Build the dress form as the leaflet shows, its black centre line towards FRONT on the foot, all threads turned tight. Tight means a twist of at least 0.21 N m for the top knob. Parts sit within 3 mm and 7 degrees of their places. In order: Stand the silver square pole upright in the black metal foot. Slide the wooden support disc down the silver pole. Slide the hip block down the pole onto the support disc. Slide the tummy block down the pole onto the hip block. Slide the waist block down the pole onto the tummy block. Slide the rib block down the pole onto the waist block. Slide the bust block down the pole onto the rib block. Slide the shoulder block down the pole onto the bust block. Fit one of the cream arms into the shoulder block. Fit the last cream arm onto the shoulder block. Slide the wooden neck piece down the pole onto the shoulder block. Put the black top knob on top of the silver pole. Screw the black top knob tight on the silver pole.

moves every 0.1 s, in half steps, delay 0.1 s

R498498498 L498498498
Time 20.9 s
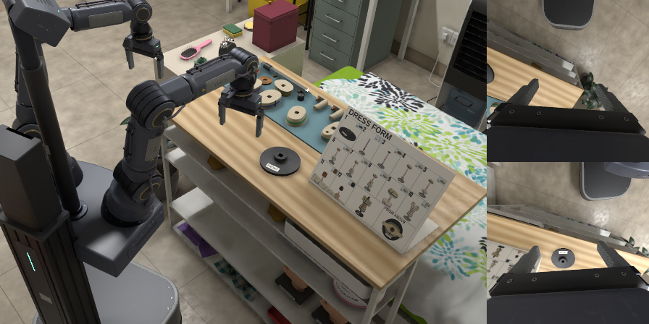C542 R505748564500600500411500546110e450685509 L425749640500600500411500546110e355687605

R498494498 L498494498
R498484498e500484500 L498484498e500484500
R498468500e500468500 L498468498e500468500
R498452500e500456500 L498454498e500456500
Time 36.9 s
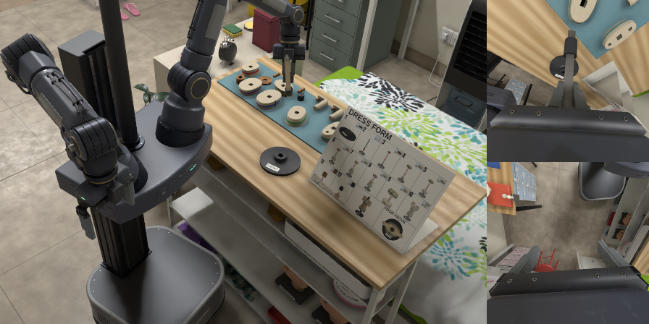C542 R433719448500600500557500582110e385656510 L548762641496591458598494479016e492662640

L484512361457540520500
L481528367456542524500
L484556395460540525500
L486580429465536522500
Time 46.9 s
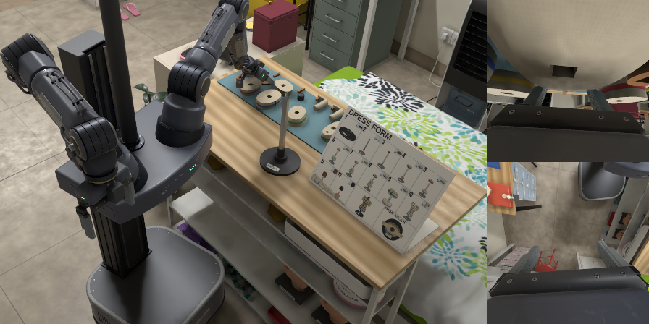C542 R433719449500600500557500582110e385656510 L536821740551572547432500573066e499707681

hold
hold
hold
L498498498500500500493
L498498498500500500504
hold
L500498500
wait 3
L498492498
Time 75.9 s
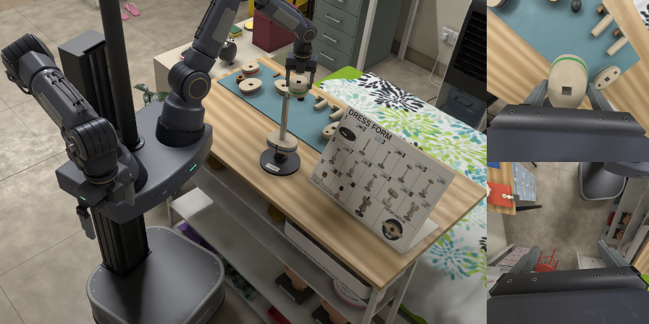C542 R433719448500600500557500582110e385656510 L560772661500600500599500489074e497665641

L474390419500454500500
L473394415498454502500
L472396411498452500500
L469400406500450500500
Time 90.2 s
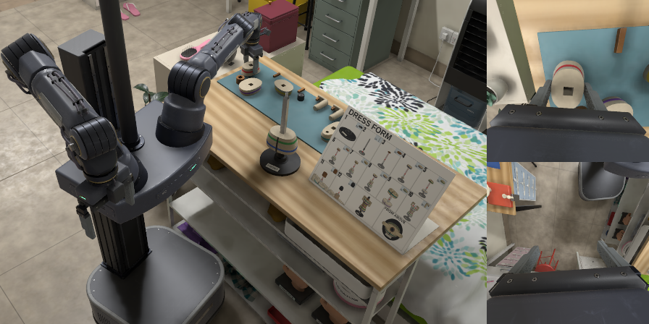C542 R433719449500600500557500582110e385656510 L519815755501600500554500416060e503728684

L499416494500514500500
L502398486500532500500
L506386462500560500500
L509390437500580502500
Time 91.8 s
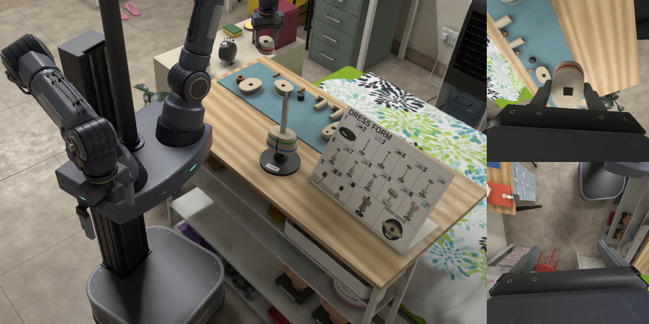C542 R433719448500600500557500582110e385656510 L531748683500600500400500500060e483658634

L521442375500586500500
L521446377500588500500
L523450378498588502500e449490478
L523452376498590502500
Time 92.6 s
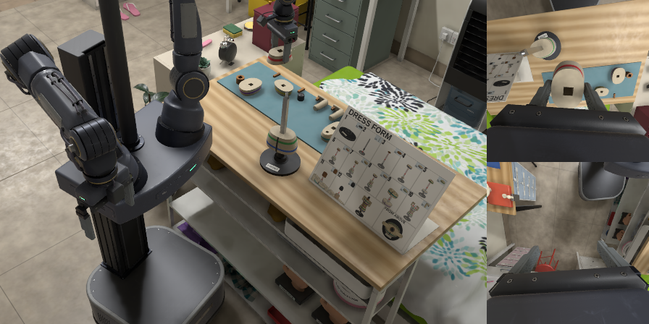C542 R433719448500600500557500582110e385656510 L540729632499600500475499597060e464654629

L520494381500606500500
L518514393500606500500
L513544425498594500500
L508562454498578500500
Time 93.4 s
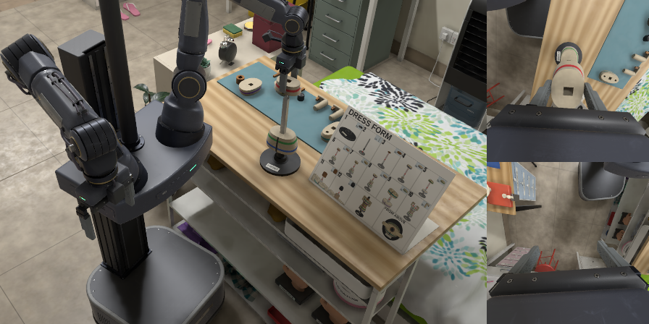C542 R433719448500600500557500582110e385656510 L544741611500600500556500583060e474656633

hold
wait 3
L498500502
L499500504
hold
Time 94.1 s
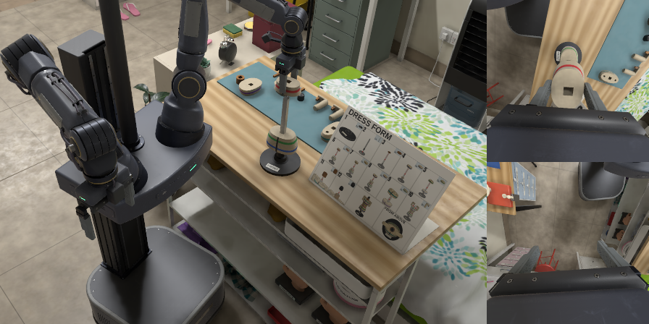C542 R433719448500600500557500582110e385656510 L544741611500600500556500583060e474656633

hold
L498500502500500500508
L496506503
L496514503
L496528503
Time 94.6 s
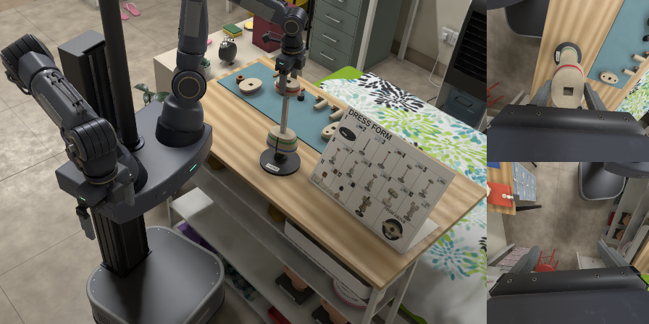C542 R433719448500600500557500582110e385656510 L544742611500600500556500583060e474656633

L498538502
L498546502
L498548500500500502500
L498548500503500506500
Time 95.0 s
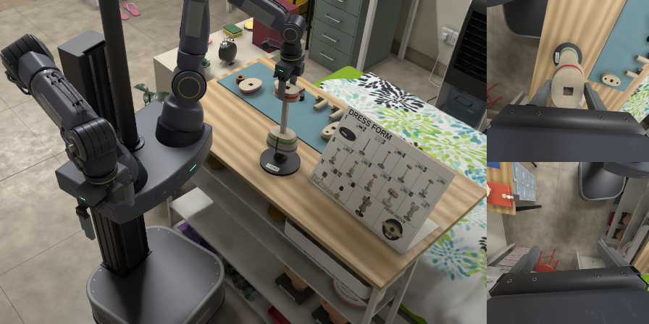C542 R433719448500600500557500582110e385656510 L543750612500600501556500583060e478656633

L498544500508500509500
L500532500514500520500
L498516500522500531500
L498510500525500538500
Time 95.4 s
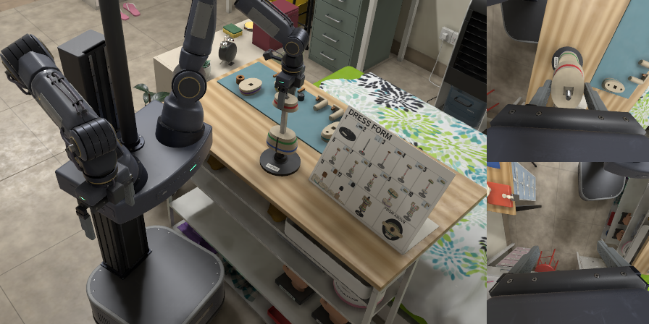C542 R433719448500600500557500582110e385656510 L543759611486598510556500583060e491660633

L498508500527500540500
L498508502527500540500e597546487
L498508502527500540508
L498508502525500540500
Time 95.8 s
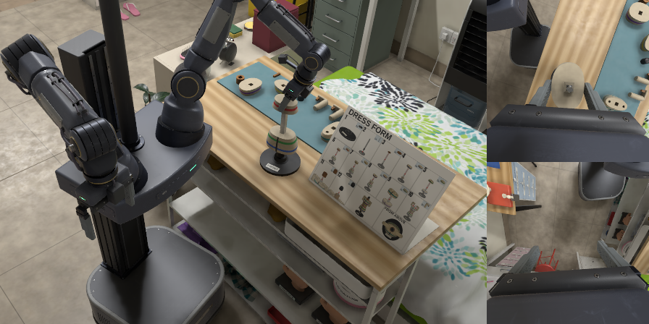C542 R433719448500600500557500582110e385656510 L544760611460587528556500583061e510668630

L498510500525500538500
L496512501519500529500
L496526501511500518500
L496554503
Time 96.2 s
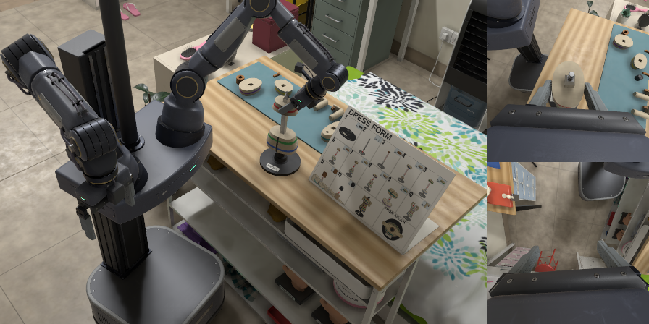C542 R433719448500600500557500582110e385656510 L544763611443572540556499583061e523677624

L496582503498500498500
L498598502
L498596500
L498572500
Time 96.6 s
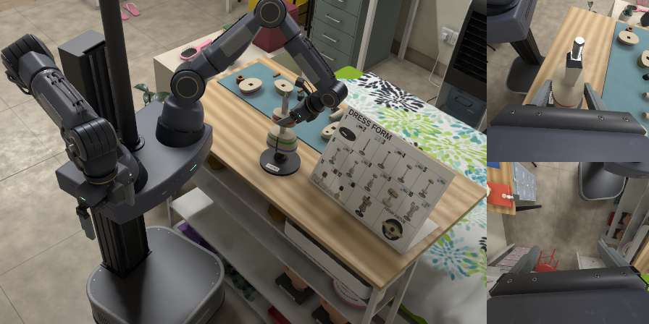C542 R433719448500600500557500582110e385656510 L544781611443572539556500583061e531686623

L498542500
L498516500
hold
hold
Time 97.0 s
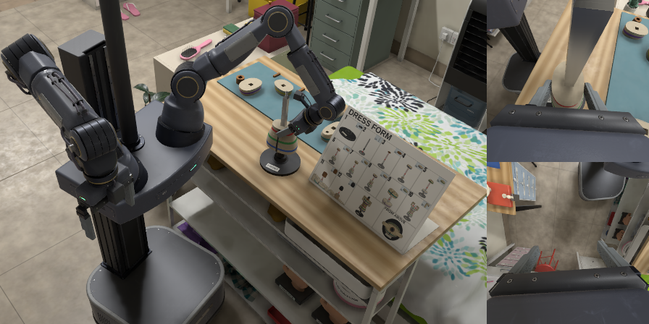C542 R433719448500600500557500582110e385656510 L544786611443572540556499583061e533688622

hold
L498500502500500500500
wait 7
L498500500500500500511
hold
hold
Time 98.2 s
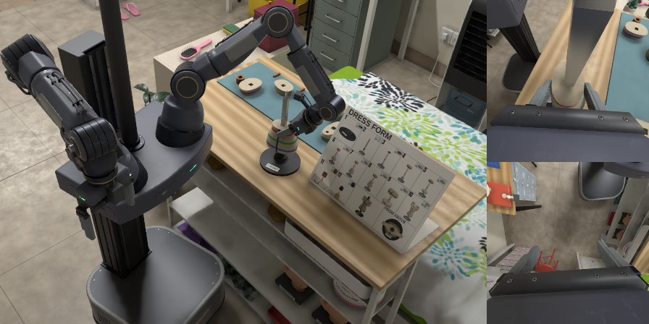C542 R433719448500600500557500582110e385656510 L544786611443572540556499583061e533689622

hold
L498498502
hold
L500496500
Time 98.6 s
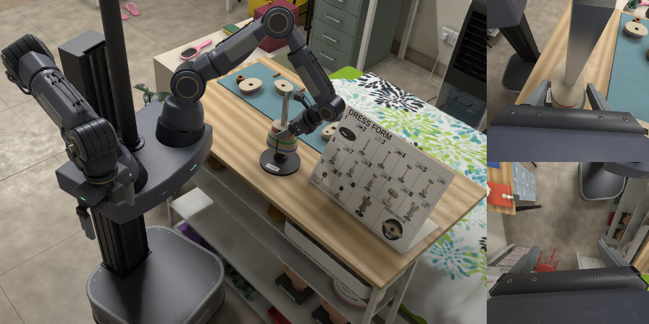C542 R433719448500600500557500582110e385656510 L544787611443572540556499583072e533689622

L503492495498500500500
L510484490
L520472486
L527462481
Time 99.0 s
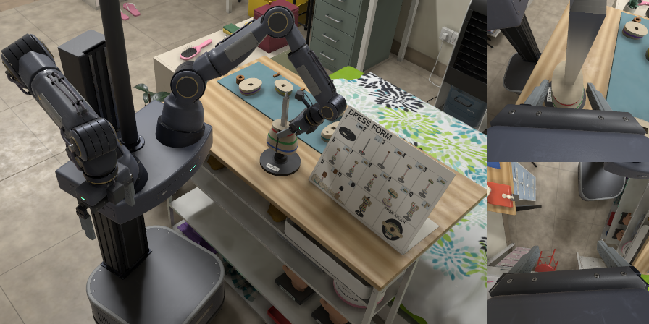C542 R433719448500600500557500582110e385656510 L546784610443572539556500583072e533688621

L536450473
L544438472498494498500
L549426481497472496500
L547422500497446496508
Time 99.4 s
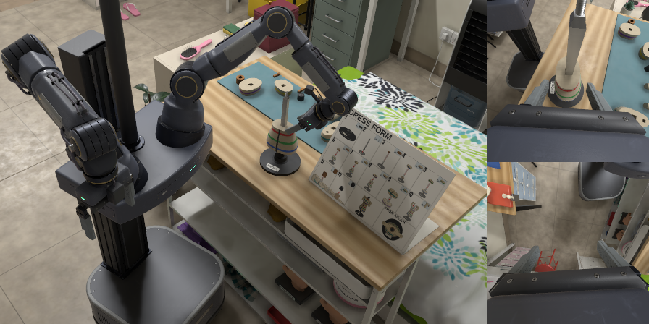C542 R433719448500600500557500582110e385656510 L555772604441573534550500587072e532687619

L535432537497430496500
L519450572497422494500
L505472597499422494500
L499488610501422494500
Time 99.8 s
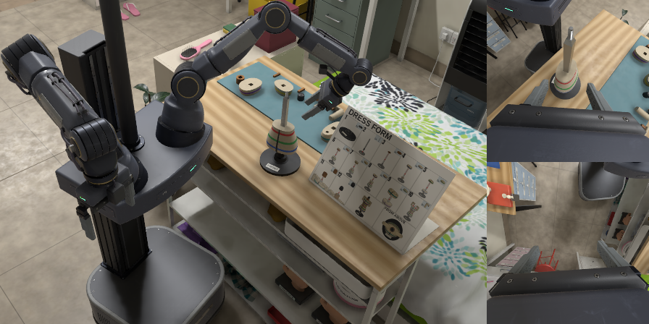C542 R433719448500600500557500582110e385656510 L560761614435576504507501600080e528684629

L494504617501426494500
L493514623503428493500
L491522623503432493500e471508566
L491528619503434495500
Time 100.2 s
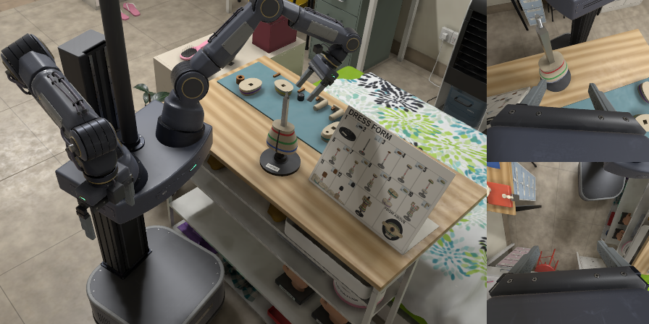C542 R433719449500600500557500582110e385656510 L560763637444578473456500590080e522684642

L487534620503436495500
L488540618503438495500
L488546616505440495500
L488550618506440497500
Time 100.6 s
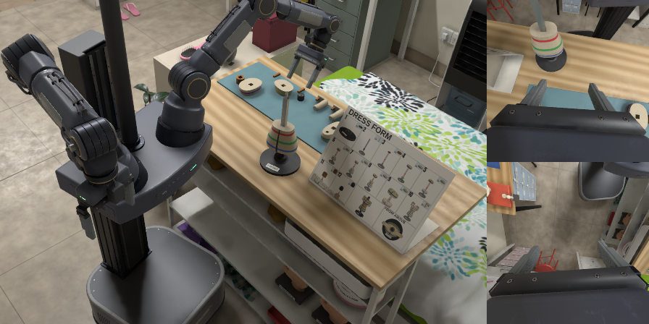C542 R433719448500600500557500582110e385656510 L558772665467581451418501557080e518690655

L488552614506442497500
L488556614506440497500
L488562616506438497500
L490564614506440499500
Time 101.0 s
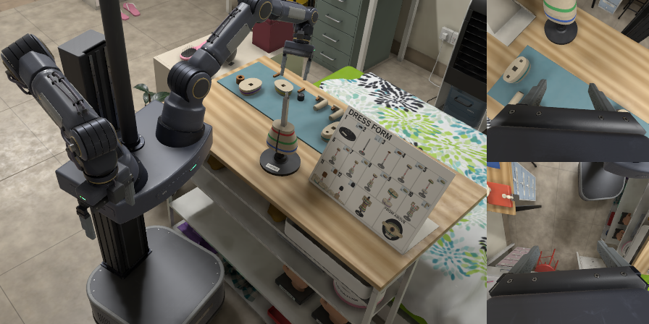C542 R433719449500600500557500582110e385656510 L556782686488583446403501522080e515701667

L489568612506440499500
L490570607506436499500
L489568599506434501500
L493562589506436501500
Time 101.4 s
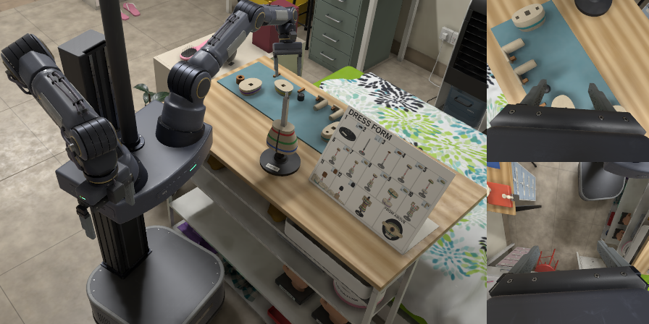C542 R433719449500600500557500582110e385656510 L554796709512585448402500479080e510717678

L497546563506444501500
L500526535504458501500
L500508512504478499500
hold
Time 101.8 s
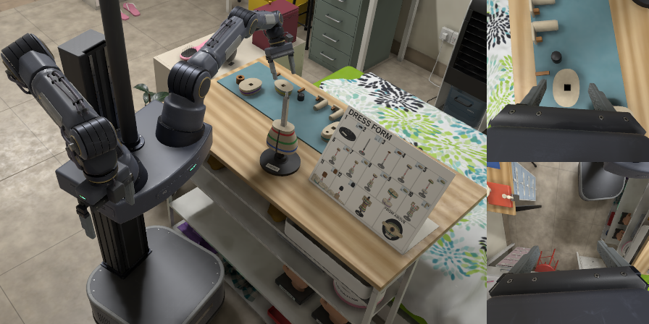C542 R433719449500600500557500582110e385656510 L553804720528587458416501446080e506720681

hold
L500500498500500500500
hold
hold
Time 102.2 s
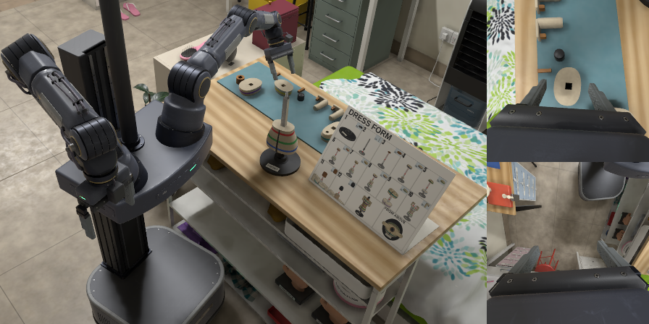C542 R433719449500600500557500582110e385656510 L554804720528587459416501445080e506720681

hold
hold
L499496496
hold
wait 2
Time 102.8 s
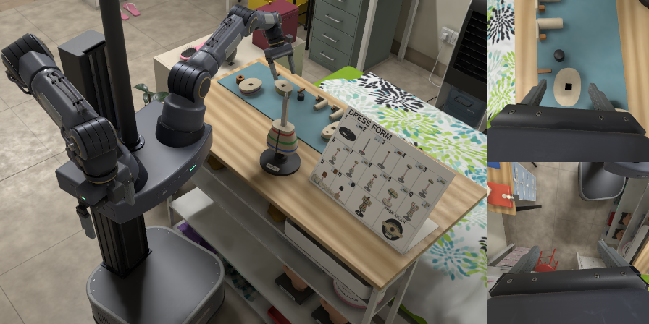C542 R433719449500600500557500582110e385656510 L554804720528587459416501445080e506719681

L499512496
L501526492
L502542489498500502500
L505548491
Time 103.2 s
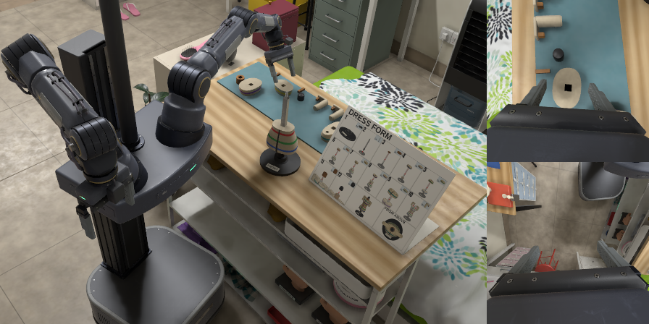C542 R433719449500600500557500582110e385656510 L554810719527587458416500445080e507722681

L503552493
L502546498
L498532498
L498522498
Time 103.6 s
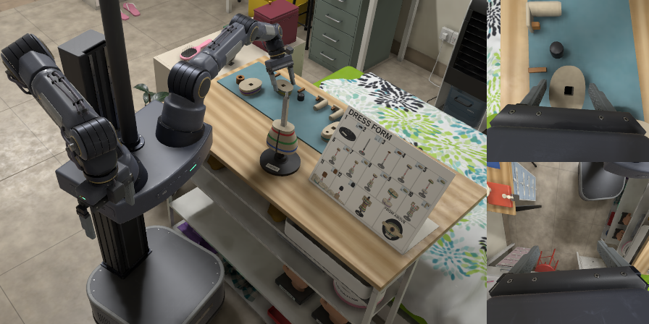C542 R433719449500600500557500582110e385656510 L555819718527587458416500445080e507730681

hold
hold
L500498500
hold
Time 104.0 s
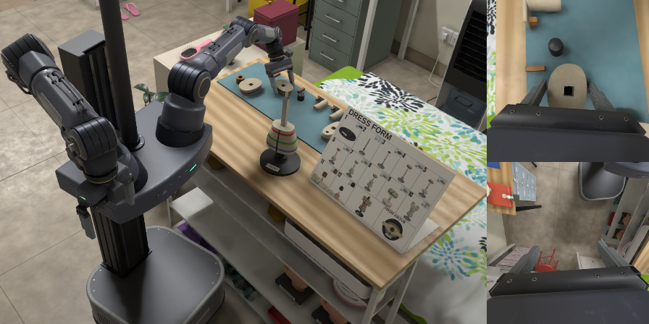C542 R433719449500600500557500582110e385656510 L555820718527587458416500445080e507731682

hold
L498496500500500500480
hold
hold
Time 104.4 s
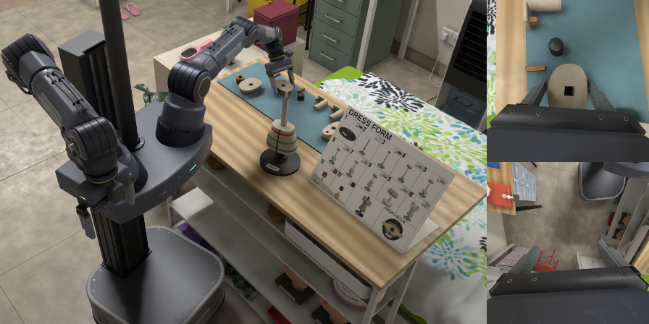C542 R433719449500600500557500582110e385656510 L555820718527587458416500445080e507732682

hold
hold
hold
hold
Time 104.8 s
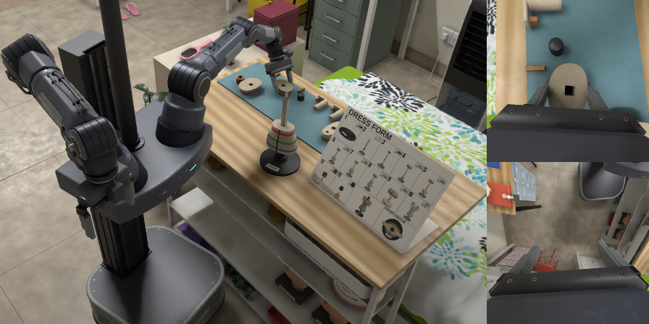C542 R433719449500600500557500582110e385656510 L555820718527587458416500445065e507732682

hold
L500498498500500500494
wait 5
L498496498
L498488498
L498474500
L498458500
L498442498500502500500
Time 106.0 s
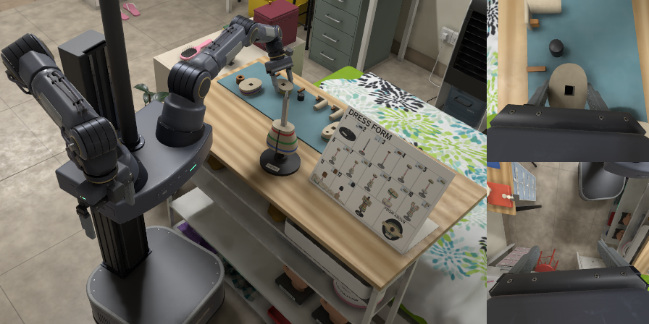C542 R433719449500600500557500582110e385656510 L555817718527587458416500445065e507728681

L497420494500508500500
L496402489500518500500
L493388471500536500500
L489382449500554500500
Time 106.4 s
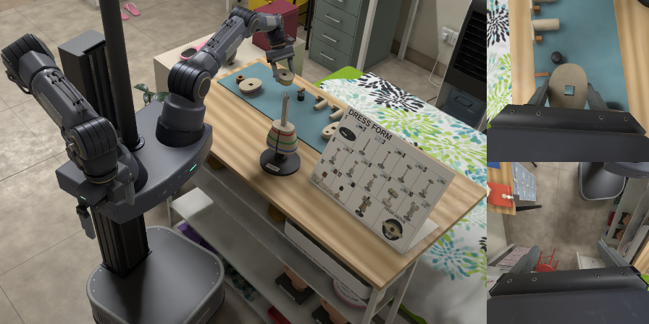C542 R433719449500600500557500582110e385656510 L554797716522587455410500457065e508715678

L488388429500562500500
L485394415498564500500
L483400405498564500500
L482404400498566500500
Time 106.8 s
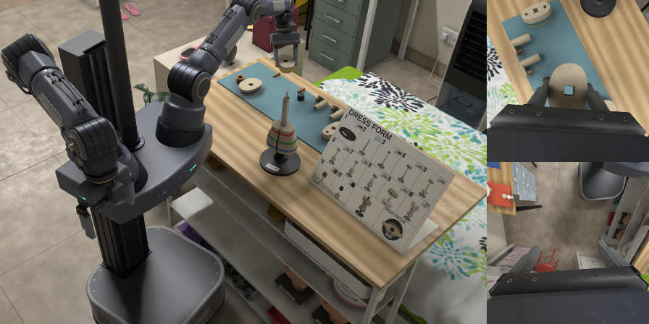C542 R433719449500600500557500582110e385656510 L552778703503587451400500494065e510697668

L484412397500566502500
L484414395500566502500
L483418393500566500500
L481422392498564500500e472430442
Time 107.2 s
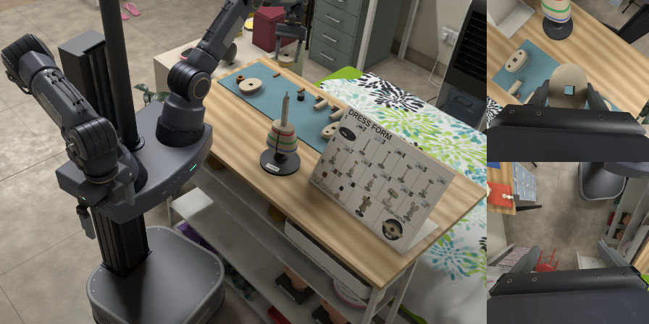C542 R433719449500600500557500582110e385656510 L549760682481587455408500538065e508680654

L483424391498566500500
L485426391498566500500
L485432391500566502500
L486434389500568502500
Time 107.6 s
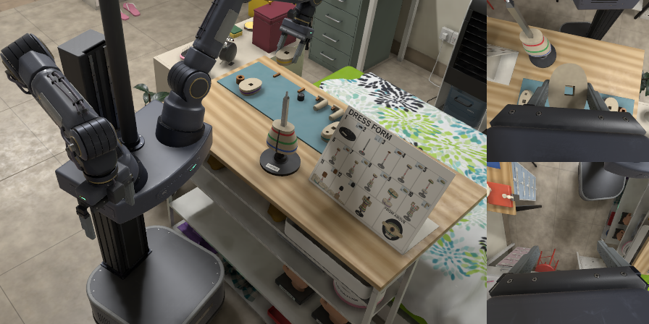C542 R433719449500600500557500582110e385656510 L545744657460587470439500579065e501668643

L486438389500570500500
L486442389498572500500
L486448387498574500500
L488458386498578500500
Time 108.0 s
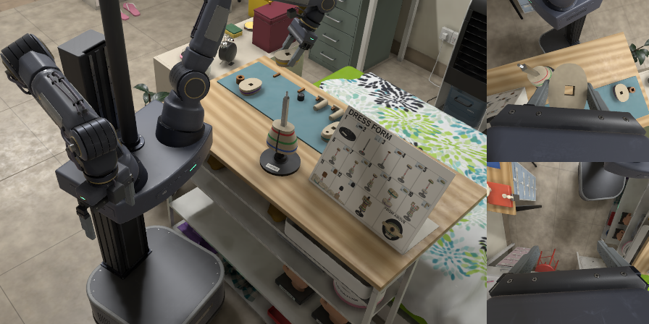C542 R433719448500600500557500582110e385656510 L542732634450587493486500599065e495662636

L491476392500582500500
L493500400500584500500
L495536428498574500500
L498562456498562500500
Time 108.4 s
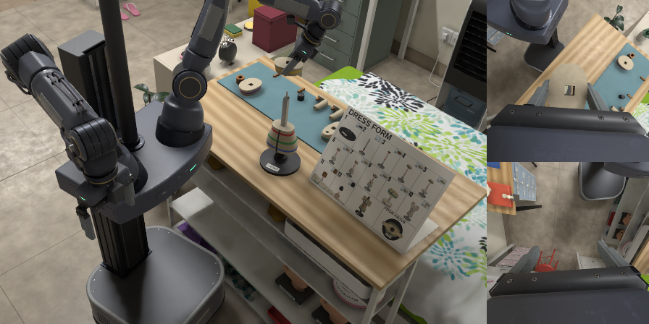C542 R433719448500600500557500582110e385656510 L541730616454587519537500593065e498662632

L499558482498534500500
L499538496500512500500
L498516502
hold
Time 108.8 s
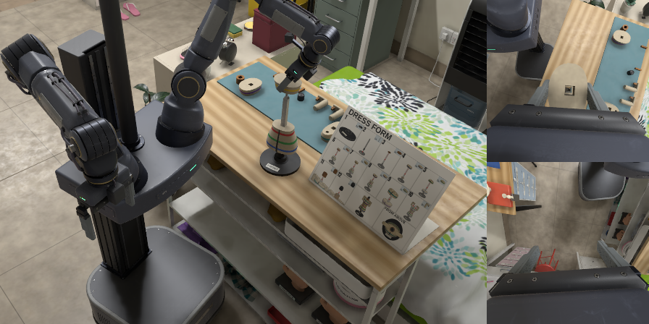C542 R433719448500600500557500582110e385656510 L541741612458586528557500582065e501664632

hold
hold
L498500500
hold
L496506503
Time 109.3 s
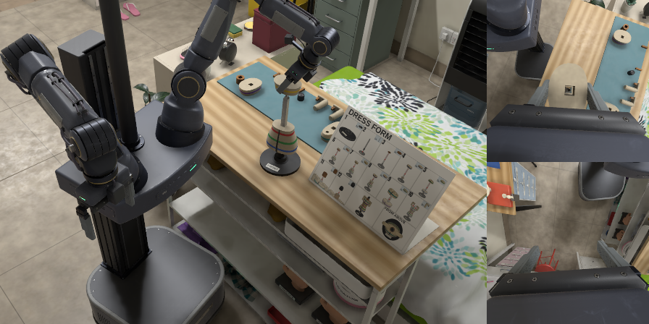C542 R433719448500600500557500582110e385656510 L541741612458586528556500583065e501664632

L496516503
L498528502498500500500
L498540502e516512507
L498550502
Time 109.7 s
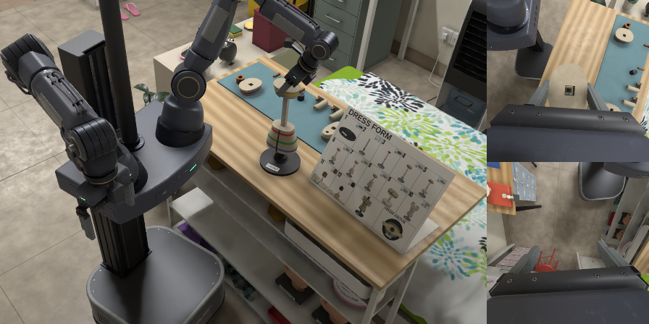C542 R433719448500600500557500582110e385656510 L541748612458586528556501583065e503665632

L498564500
L498580500
L498596500
L498604500500500498500
